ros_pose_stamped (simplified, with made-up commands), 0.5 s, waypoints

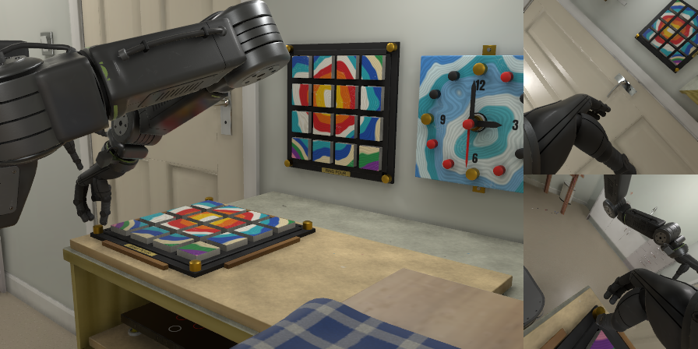R 331 95 56, -1 3 -100, -25 97 3, 24, tips 13 20 106, 20 57 105, 6 57 105, -9 34 55, -18 33 49. L 500 380 129, 71 0 -71, -71 0 -71, 81, tips 13 10 103, 18 -89 104, 3 -90 105, -11 -90 102, -24 -88 86. Base. Camera -187 -802 344, 72 66 -21, 68 -74 -1
right_pose: {position: {x: 0.3311, y: 0.0948, z: 0.0557}, orientation: {x: 0.128, y: -0.992, z: -0.016, w: 0.001}}
right_gripper: {position: 0.0240}
right_thumb: {thumb_x: 0.0130, thumb_y: 0.0201, thumb_z: 0.1056}
right_index: {index_x: 0.0198, index_y: 0.0566, index_z: 0.1049}
right_middle: {middle_x: 0.0056, middle_y: 0.0568, middle_z: 0.1054}
right_ring: {ring_x: -0.0085, ring_y: 0.0343, ring_z: 0.0549}
right_little: {little_x: -0.0183, little_y: 0.0334, little_z: 0.0494}
left_pose: {position: {x: 0.5004, y: 0.3803, z: 0.1288}, orientation: {x: -0.654, y: 0.653, z: -0.269, w: 0.270}}
left_gripper: {position: 0.0806}
left_thumb: {thumb_x: 0.0127, thumb_y: 0.0103, thumb_z: 0.1033}
left_index: {index_x: 0.0177, index_y: -0.0890, index_z: 0.1042}
left_middle: {middle_x: 0.0033, middle_y: -0.0895, middle_z: 0.1052}
left_ring: {ring_x: -0.0105, ring_y: -0.0901, ring_z: 0.1021}
left_little: {little_x: -0.0236, little_y: -0.0879, little_z: 0.0857}
base: {forward: 0.0000, left: 0.0000, turn_left: 0.000}

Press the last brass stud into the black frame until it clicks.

right_pose: {position: {x: 0.3324, y: 0.0892, z: 0.0420}, orientation: {x: 0.128, y: -0.992, z: -0.001, w: -0.002}}
right_gripper: {position: 0.0227}
right_thumb: {thumb_x: 0.0130, thumb_y: 0.0217, thumb_z: 0.1051}
right_index: {index_x: 0.0198, index_y: 0.0567, index_z: 0.1049}
right_middle: {middle_x: 0.0056, middle_y: 0.0569, middle_z: 0.1054}
right_ring: {ring_x: -0.0086, ring_y: 0.0338, ring_z: 0.0554}
right_little: {little_x: -0.0180, little_y: 0.0334, little_z: 0.0495}
left_pose: {position: {x: 0.4996, y: 0.3799, z: 0.1291}, orientation: {x: -0.654, y: 0.653, z: -0.269, w: 0.271}}
base: {forward: 0.0000, left: -0.0001, turn_left: 0.000}
